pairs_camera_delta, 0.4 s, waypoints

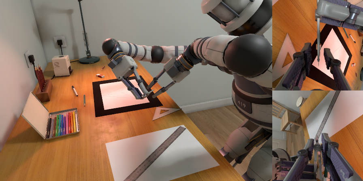R 18 8 720, 52 79 -33, -69 61 39, 16. L 72 -4 785, -64 61 46, -64 -76 12, 28. Camera 1201, -6 -90 -43

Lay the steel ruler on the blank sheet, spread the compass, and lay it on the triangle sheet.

R: position x=+0 y=+0 z=+0 grip=-8 | L: position x=+0 y=+0 z=+0 rotation rx=+0.0 ry=+0.4 rz=+0.2 grip=-28
